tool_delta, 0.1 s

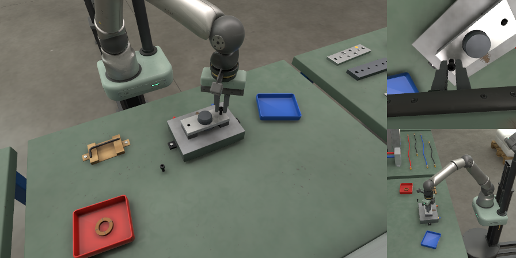R 63 487 476, 0 100 0, -98 0 19, 12. Camera 1443, -3 77 63, 100 4 0

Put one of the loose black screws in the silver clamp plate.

R500500508500500500488
